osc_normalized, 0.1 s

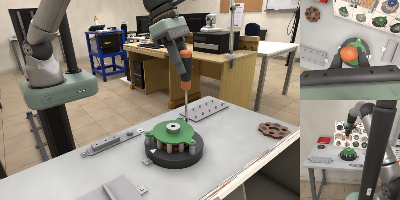R 693 240 254, 36 15 -92, 37 -93 -1, 33. Base. Camera 1055 -118 389, -76 51 -40, 58 81 -6

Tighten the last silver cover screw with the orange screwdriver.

[-0.042, 0.019, -0.010, -0.006, 0.004, 0.260, 0.97, 0.000, 0.000, 0.000]
